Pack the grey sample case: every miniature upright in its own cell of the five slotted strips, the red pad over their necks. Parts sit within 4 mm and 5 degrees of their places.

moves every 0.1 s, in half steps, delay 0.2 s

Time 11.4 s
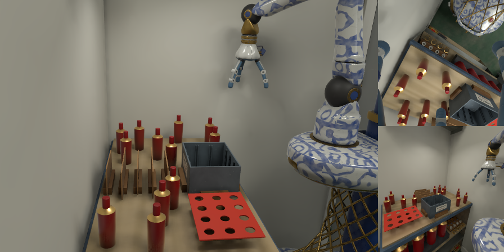C518 R558550568500600501520501402142t500418647i571541647m429541647e624463526

hold
R500494500
R500482500e500482500
R500466500e500464500
R500452500e500456500
R500448500e504458500
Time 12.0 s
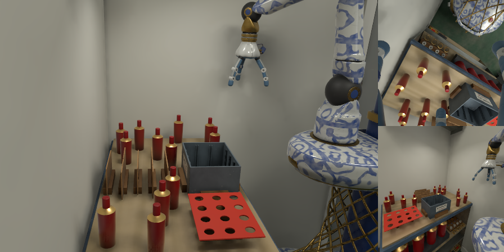C518 R558548568500600501520501402142t500418647i571541647m429541647e624462526

R500454500e502458500
R500458500e500458500
R500460500e498458500
R500470500e496458498
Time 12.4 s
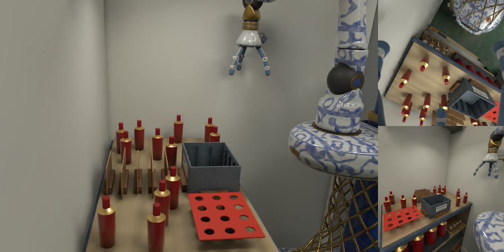C518 R558537568500600501520501402142t500418647i571541647m429541647e625453526

R500486500e494474498
hold
hold
hold
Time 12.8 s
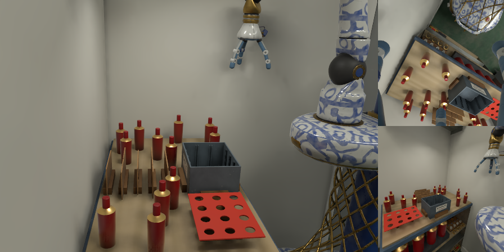C518 R558532567500600501520501402142t500418647i571541647m429541647e624445526

hold
hold
B505504499
B514510497
B523516495
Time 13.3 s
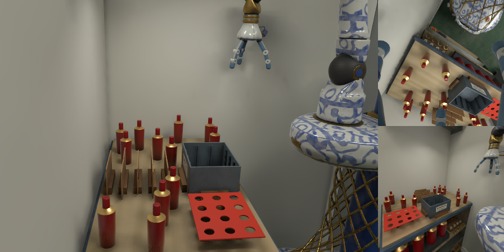C518 R558532568500600501520501402142t500418647i571541647m429541647e624445526

B531521493
B537525492
B541528491
B542529491
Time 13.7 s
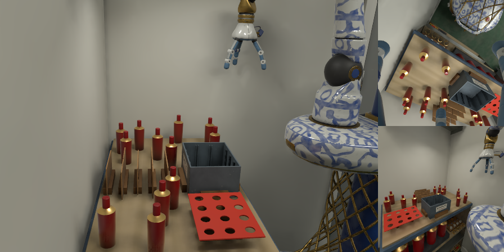C518 R551532561499600501518501402142t500418647i571541647m429541647e616445518

B540527491
B536525492
B530521494
B522515495
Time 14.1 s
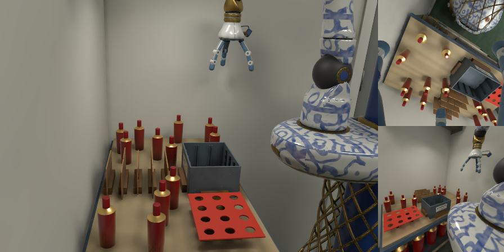C518 R537532548500600501516501401142t500418647i571541647m429541647e601445504

B513508497
hold
hold
hold
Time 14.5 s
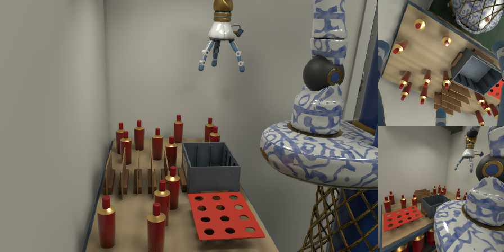C518 R529532542500600501514501401142t500418647i571541647m429541647e593445497

hold
R496504494500504500500t500503500i498499500m502499500
R491508488500508500500t500508500i493496500m507496500
R483516479500514500500t500512500i490494500m510494500
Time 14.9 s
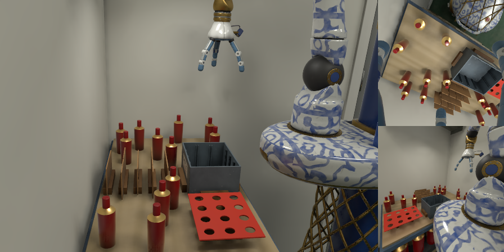C518 R529532542500600501514501401142t500418647i571541647m429541647e593445497

R477520473500520500500t500511500i491495500m509495500
R474522467500522500500t500508500i491495500m509495500
R472524465500524500500t500506500i491495500m509495500
R472526463500524500500t500505500i491495500m509495500
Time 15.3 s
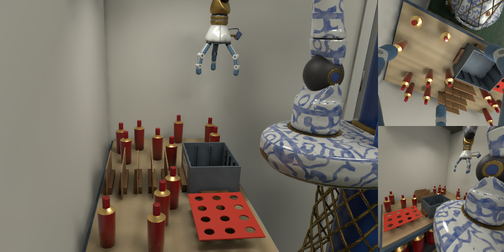C518 R526535538500600501504501400124t500430647i561535647m439535647e590445496

R472526463500524500500t500505500i491495500m509495500
R472526465500524502500t500506500i491495500m509495500
R472526465500524502500t500507500i491494500m509494500
R472526465498524500500t500508500i490494500m509494500
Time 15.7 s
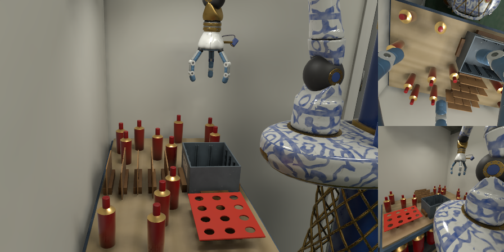C518 R520541530500600501486501401104t500437647i551529647m449529647e585446493

R472526465498524500500t500508500i490494500m510494500
R470524464500524502500t500508500i490494500m510494500
R472524463500524502500t500508500i489494500m511494500
R472526465500526500500t500510500i489494500m511494500
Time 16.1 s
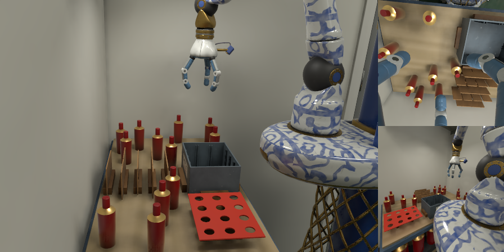C518 R514547522500600500469500405081t500446647i540523647m460523647e579447490

R472526465500524500500t500512499i489494499m511494499
R472526465500524500500t500512499i488493499m512494499
R472526465500524502500t500513500i490494500m510494500
R472526465500524502500t500512500i496497500m504498500
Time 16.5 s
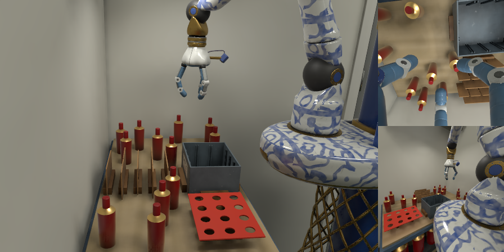C518 R508553515500600501452501412054t500458647i527516647m472516647e572449486

R472524465498524502500t500511500i497498500m504498500
R472526463498524500500t500502500i496498499m504498499
R472526465500524500500t500508497i486492494m514492494e468520470
R472526465500524500500t500504500i499500500m501499500e472522467
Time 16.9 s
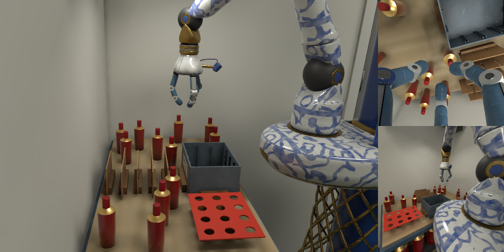C518 R502558507500600501437500423031t500473647i519511647m481511647e566453481

R472526463500524502500
R472524463500526502500t500501502
R472524465498526500500t500504498i495497497m505497497
R472526465498524500500t500501500i501501500m498501500
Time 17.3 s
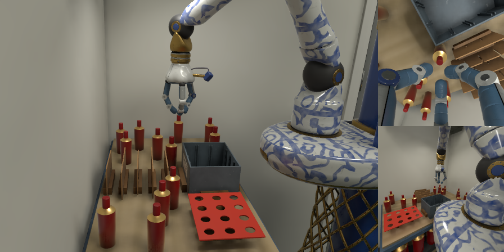C518 R496564499500600501424501435019t500479646i514508645m486508645e560457475

R472526465500524502500i502501501m498501501
R472526463500524502500
R472526465500524500500
R470526466500524500500
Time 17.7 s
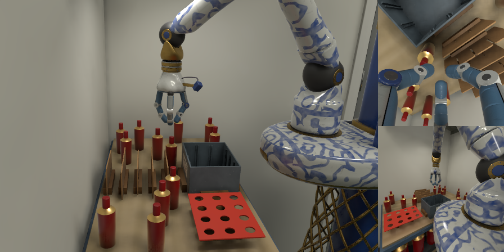C518 R490570492500600500413500451020t500480646i515509645m485509645e554462469

R470526466500524502500
R472526465498524502500
R472526465498524502500
R474528467500522500500
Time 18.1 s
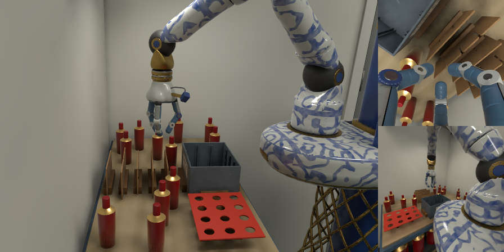C518 R483576484500600501405500467023t500480646i517510647m483510647e549469464

R478532471500520500500
R485532483500512502500
R494530492
R498522498
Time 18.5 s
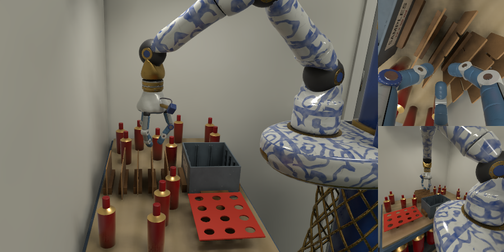C518 R478582477501600500401501483023t500480646i517510647m483510647e545476459

R500516500e494510494
R500508502e496506494
R500504500
hold
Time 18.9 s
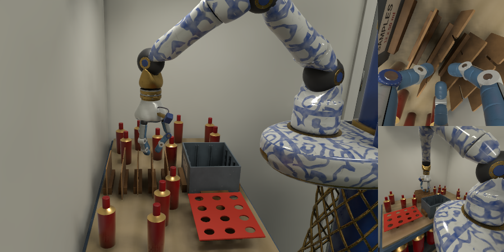C518 R477587476500600500401500485023t500480646i517510647m483510647e542479458

hold
hold
R504526498500502500500t500505500i496497500m504498500
R504548496
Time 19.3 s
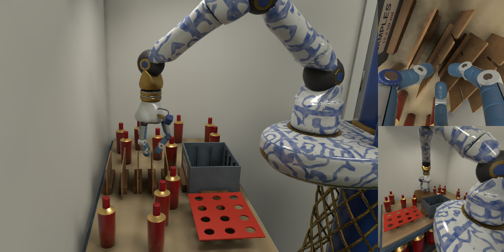C518 R477588476500600500401500485023t500480646i517510647m483510647e542479458

R502544496t500505500i495497500m505497500
R502526498t500505500i495498500m505497500
R502512502t500505500i495498500m505497500
Rt500505500i495497500m505497500
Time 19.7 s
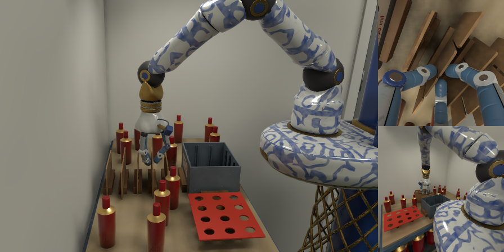C518 R478596475500600500401500486013t500485646i513507647m487507647e540482457

R500500500t500505500i495497500m505497500
Rt500499500i495497500m505497500
Rt500503498i496497497m504497497
Rt500510495i489493492m511493492
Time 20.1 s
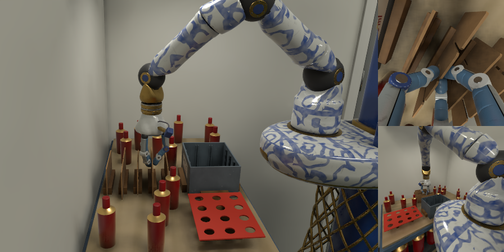C518 R478597475500600500401500486004t500489647i508505648m492505648e539483457

R500496500t500517491i484490487m517490487
R500478500t500517491i481489486m519488486
R500454500
R500428500
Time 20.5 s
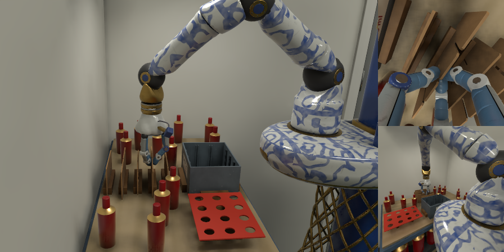C518 R478596475500600500401500486000t500491646i506504646m494504646e539483457

R502408500e534460502
R508400502500500498500e540456504
R522406503e544452508
R552436507e555448509
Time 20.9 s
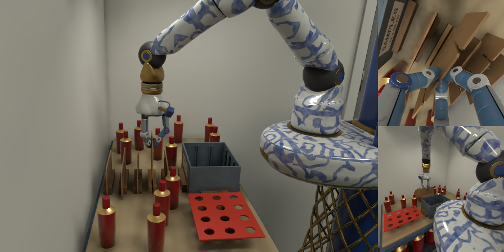C518 R478579475499600500401499486000t500491646i506504646m494504646e545476458

R583468512500500498500e565446511
R601488515e569448514
R605496514
R605500514502498496500
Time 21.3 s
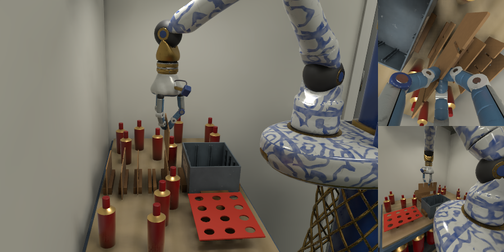C518 R491568477499600500401499486000t500491646i506504646m494504646e557464460

R605502512
R601502513500500496500
R595502513
R571506510
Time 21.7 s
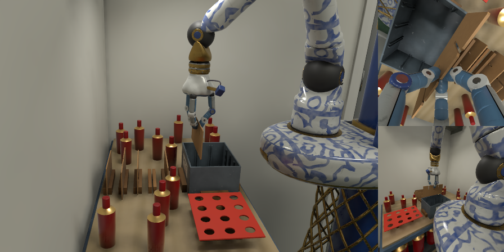C518 R513568480500600500401500485000t500491646i506504646m494504646e572454466

R542512506502500496500
R520512503
R506510502
Re495502488
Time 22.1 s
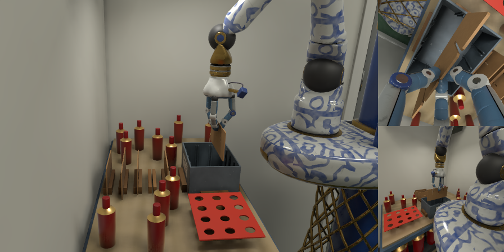C518 R526569482502600500401502486000t500491646i506504646m494504646e582449474

hold
hold
hold
hold
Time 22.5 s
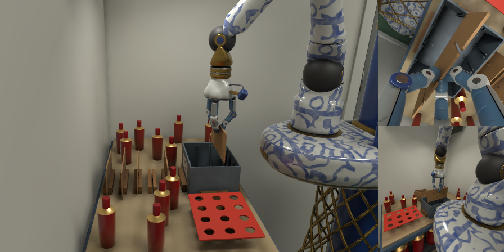C518 R526570482502600500401502486000t500491646i506504646m494504646e581449472

R500506500500498500500
R498514502
R498514502
R500512502
R500510500
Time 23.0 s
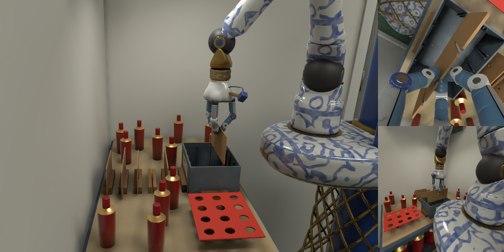C518 R526572482502600500401502485000t500491646i506504646m494504646e580450471

R500510500
R500508500
R500506500
R500504500
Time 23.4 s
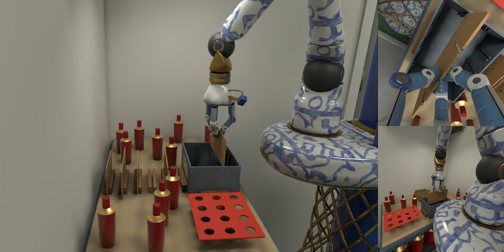C518 R526574483502600500401502485000t500491646i506504646m494504646e578451470

hold
hold
hold
R500494500500502500500
R500488500
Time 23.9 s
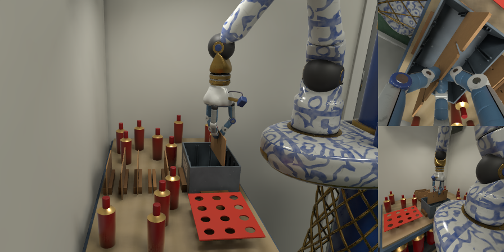C518 R526575483502600500401502485000t500491646i505504646m494504646e577451470

R500488500
R500492500
hold
hold
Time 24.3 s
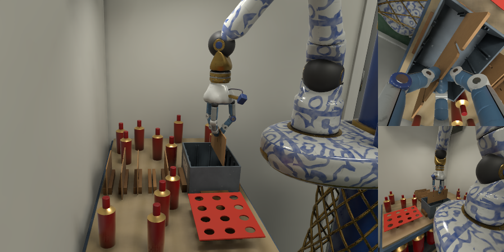C518 R526573483502600500401502486000t500491646i505504646m494504646e578450471

hold
R500500500500498500500
R500502498500496500500
R500504498500498500500
R500508500500502500500
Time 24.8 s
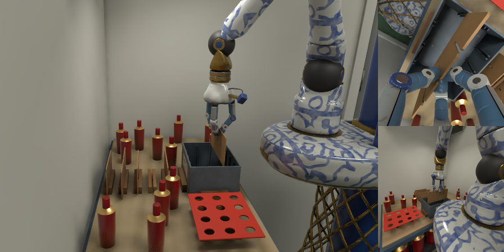C518 R526573483502600500401502485000t500491646i505504646m494504646e578450471

R500508502
R500508500
hold
hold
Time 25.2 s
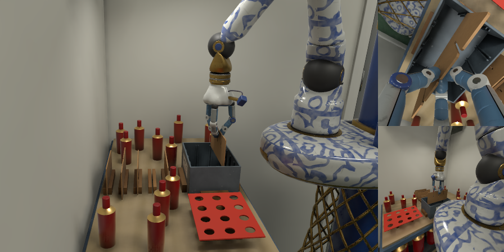C518 R526575483502600500401502485000t500491646i505504646m494504646e577451470

hold
R500516502
R498536500
R498554498
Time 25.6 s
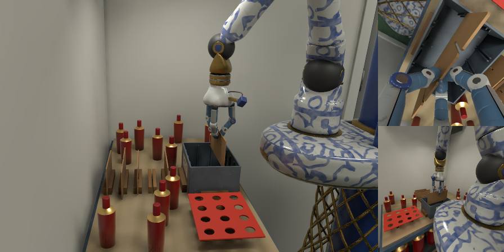C518 R526575482502600500401502485000t500491646i505504646m494504646e577451470

R500564498502500502500
R500564500
R500556500
R500540500500500500500
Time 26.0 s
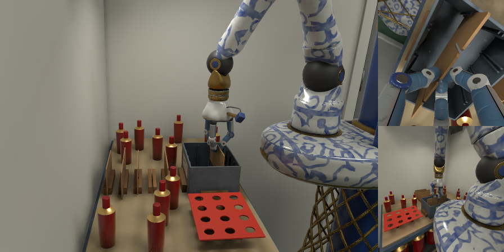C518 R526588482502600501401502485000t500491646i505504646m494504646e568456465

R500524500
R502510500
hold
hold
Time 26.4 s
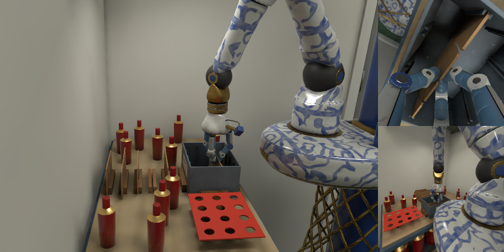C518 R526596482502600502401503485000t500491646i505504646m494504646e559461464

hold
Rt500508496i491494494m510494494
R500498500t500499500i499500500m501500500
Ri501500500m499500500
Rt500499500i501501500m499501500
R498498500t500499499i502501499m498501499
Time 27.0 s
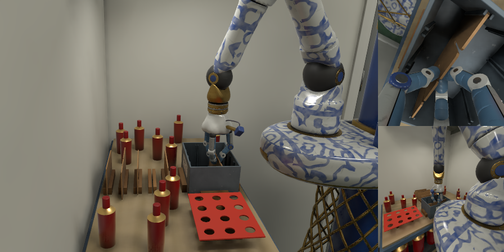C518 R526595482502600501401502485002t500489647i506505646m494505647e559461465

Rt500498499i502501499m498501499
R500498500t500491500i508504500m492504500
R502496500t500491501i509504501m491504501
R500490500t500494501e512496491
R500480500t500499500
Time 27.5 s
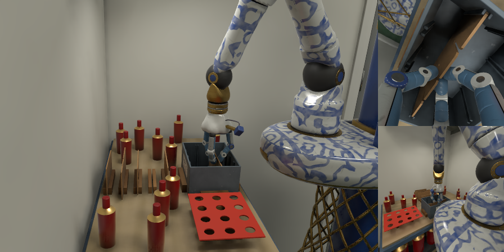C518 R526595482502600501401502485009t500486646i509507645m491507646e559461465

R500456500
R494436500
R462442496
R423462490
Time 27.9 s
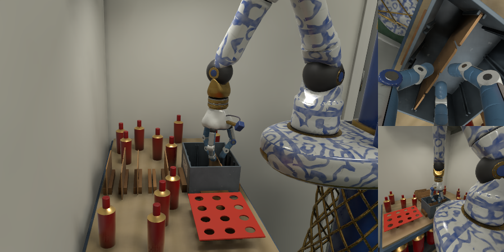C518 R526590482502600501401502485023t500480647i517510647m483510647e564458464

R395482486500500500500
R389494484e442544471
R389500486500502502500e438550473
R387500486e439552481
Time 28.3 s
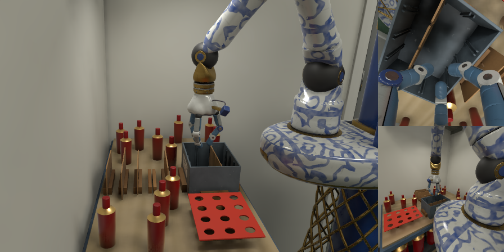C518 R512581480502600501401502485023t500480647i517510647m483510647e564459462

R387500486498500504500e437554489
R387500484
R387500484
R387502484
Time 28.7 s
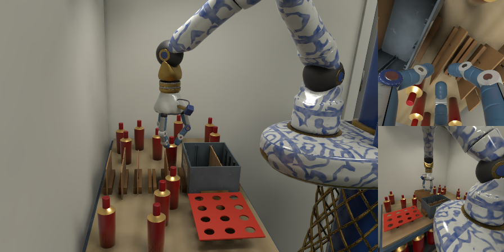C518 R488581477502600501401502486023t500480647i517510647m483510647e551470457

R391506486498500504500
R403512487
R439526491
R474536497
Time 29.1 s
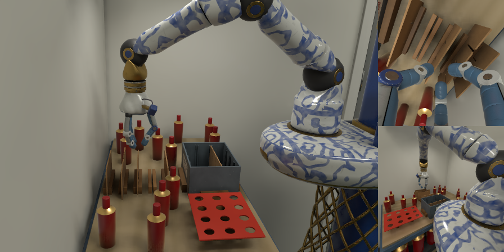C518 R465581473501600501401502486023t500480647i517510647m483510647e537485459

R494528500
R500516500
hold
R500502500
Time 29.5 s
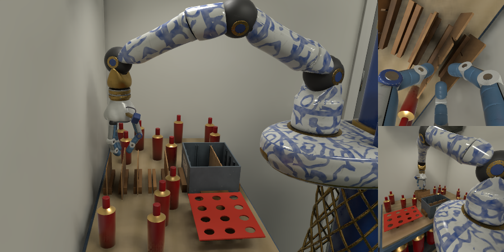C518 R457587472501600500401501486023t500480647i517510647m483510647e531493461

hold
hold
R500524500t500503500i498498500m503498500e496516494
R502544500t500505500i496497500m505497500e492526492
R500542500t500505500i496497500
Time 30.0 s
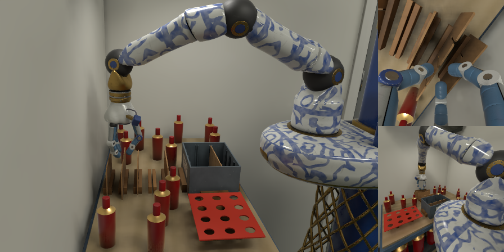C518 R457588472500600500401500486023t500480647i517510647m483510647e531493461

R502526500t500505500i495497500m505497500
R500512500t500505500i495498500m505497500
R500504500t500505500i495498500m505497500
Rt500505500i495497500m505497500
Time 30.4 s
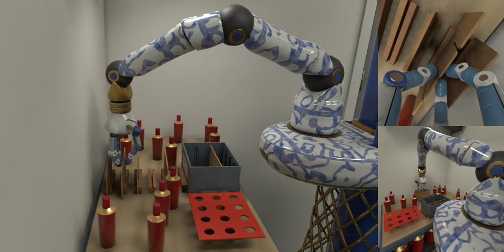C518 R457596472500600500401500486013t500486647i513507647m488507647e529498460

Rt500500499i495497500m501499499
Rt500499500i495496500
Rt500505498i495496497m506496497
R500496500t500513495i488493491m514492492
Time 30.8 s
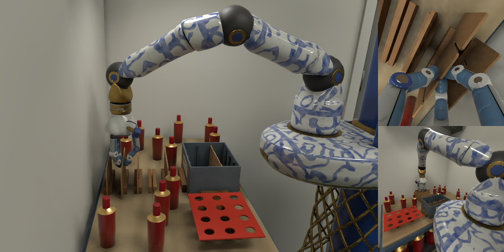C518 R457596472500600500401500486004t500489647i508505648m492505648e529498460

R500474500t500518490i482489485m521488486
R500448500t500518490i481488484m520487485
R500418500i481488485
R504398502t500516491i482488486
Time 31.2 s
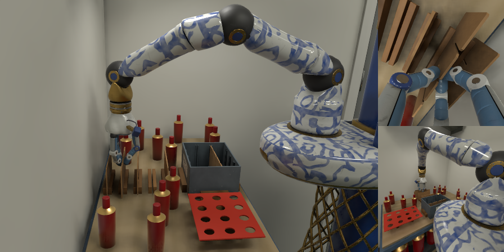C518 R457595472500600500401500486000t500491647i506504646m494504646e530497460

R518394503
R538404506i482489487e542438494
R571440510500502498500
R599476513
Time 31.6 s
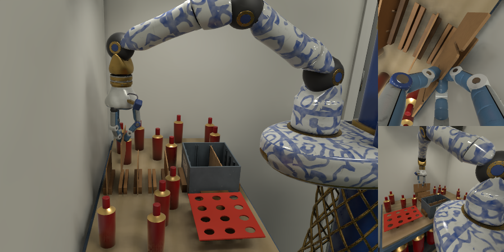C518 R458575472499600500401499486000t500491646i506504646m495504646e535486461

R613496516i481488486m519488486
R615500516500500496500
R617502516e572442506
R617502516e575446510
